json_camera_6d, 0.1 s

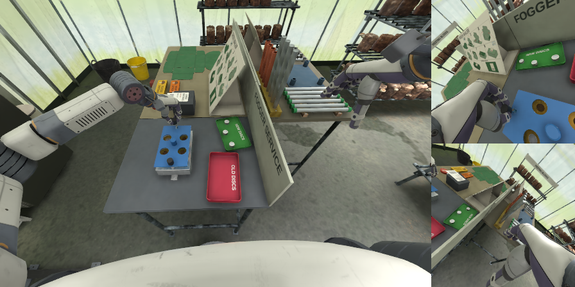R 307 -91 382, 0 61 79, -10 -78 61, 96, tips 15 -12 123, 21 106 124, 4 106 125, -13 107 122, -28 104 102. L -173 -98 635, 0 61 79, -60 63 -49, 12, tips 16 -32 124, 25 -59 125, 6 -60 125, -10 -43 56, -22 -41 51. Base. Head -6 52. Camera 557, 0 -61 -79
{"right": {"position": [0.307, -0.091, 0.382], "rotation": [-0.995, 0.080, -0.063, -0.102, -0.785, 0.611], "gripper": 0.096, "thumb": [0.015, -0.012, 0.123], "index": [0.021, 0.106, 0.124], "middle": [0.004, 0.106, 0.125], "ring": [-0.013, 0.107, 0.122], "little": [-0.028, 0.104, 0.102]}, "left": {"position": [-0.173, -0.098, 0.635], "rotation": [0.800, 0.473, -0.369, -0.600, 0.633, -0.488], "gripper": 0.012, "thumb": [0.016, -0.032, 0.124], "index": [0.025, -0.059, 0.125], "middle": [0.006, -0.060, 0.125], "ring": [-0.010, -0.043, 0.056], "little": [-0.022, -0.041, 0.051]}, "base": [0.000, 0.000, 0.000], "head": [-0.102, 0.909]}

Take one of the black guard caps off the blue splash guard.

{"right": {"position": [0.307, -0.091, 0.382], "rotation": [-0.995, 0.080, -0.063, -0.102, -0.785, 0.611], "gripper": 0.096, "thumb": [0.015, -0.012, 0.123], "index": [0.021, 0.106, 0.124], "middle": [0.004, 0.106, 0.125], "ring": [-0.013, 0.107, 0.122], "little": [-0.028, 0.104, 0.102]}, "left": {"position": [-0.202, -0.112, 0.661], "rotation": [0.800, 0.473, -0.369, -0.600, 0.633, -0.489], "gripper": 0.000, "thumb": [0.018, -0.051, 0.117], "index": [0.022, -0.049, 0.121], "middle": [0.006, -0.051, 0.121], "ring": [-0.011, -0.043, 0.056], "little": [-0.021, -0.041, 0.051]}, "base": [0.000, 0.000, 0.000], "head": [-0.102, 0.909]}
